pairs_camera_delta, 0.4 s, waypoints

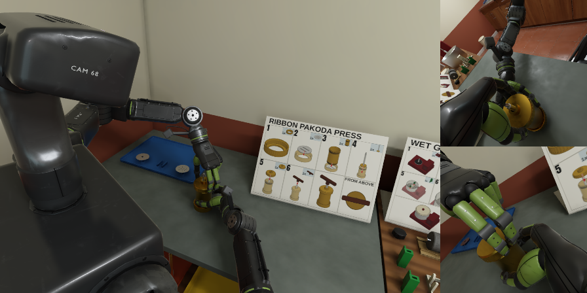R -55 175 940, -83 6 55, 48 -42 77, 51, tips 15 14 124, 24 80 125, 6 80 125, -10 43 56, -22 42 51. L -54 120 913, -7 86 50, -62 -43 66, 63, tips 15 -9 124, 24 -87 125, 6 -87 125, -10 -43 56, -22 -41 51. Base. Camera 669, 5 -86 -50

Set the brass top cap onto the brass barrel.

R: position x=+1 y=+0 z=+0 rotation rx=+0.1 ry=+0.0 rz=+0.0 grip=-14 thumb thumb_x=+2 thumb_y=+26 thumb_z=-5 index index_x=-1 index_y=-14 index_z=-2 middle middle_x=-1 middle_y=-14 middle_z=-3 ring ring_x=+0 ring_y=+0 ring_z=+0 little little_x=+0 little_y=+0 little_z=+0 | L: position x=+2 y=+1 z=-1 rotation rx=-2.9 ry=+41.8 rz=+23.8 grip=-15 thumb thumb_x=+1 thumb_y=-27 thumb_z=-4 index index_x=-1 index_y=+14 index_z=-1 middle middle_x=+0 middle_y=+15 middle_z=-3 ring ring_x=+0 ring_y=+0 ring_z=+0 little little_x=+0 little_y=+0 little_z=+0 | base forward=+0 left=+0 turn_left=+0.0
